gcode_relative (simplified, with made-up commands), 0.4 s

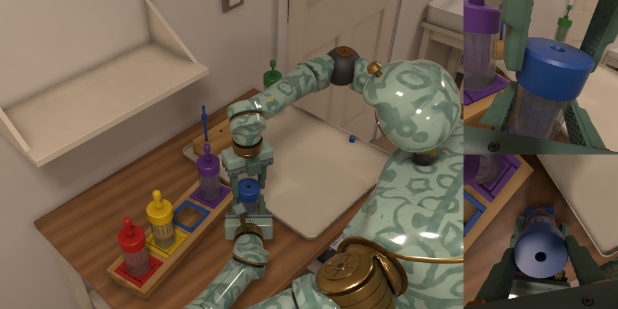R 471 5 139, 0 -1 -100, -50 -86 1, 58. L 477 -3 82, 59 -79 -14, -80 -60 0, 54. Base. Camera -66 707 1017, 48 -58 -66, -79 -61 -4

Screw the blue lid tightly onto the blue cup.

T1 G91 G1 X0.8 Y0.0 Z-0.8 A-0.2 B0.0 C-46.6 S48.1
T2 G91 G1 X0.0 Y0.0 Z0.0 A0.0 B0.0 C0.0 S44.1
